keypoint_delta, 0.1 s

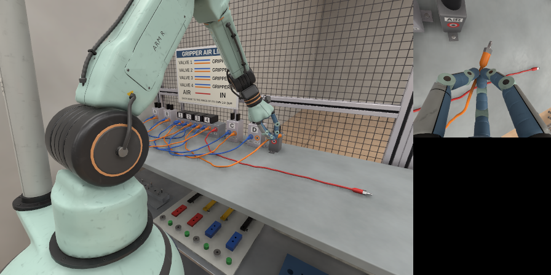R 249 254 704, 52 86 2, 30 -16 -94, 0, tips 0 -14 147, 6 1 149, -3 1 148. Base. Camera 366, -1 34 94, 100 2 0

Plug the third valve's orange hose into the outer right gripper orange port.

R462507511481507549525488478t500529481i461480463m535480465 B500500500
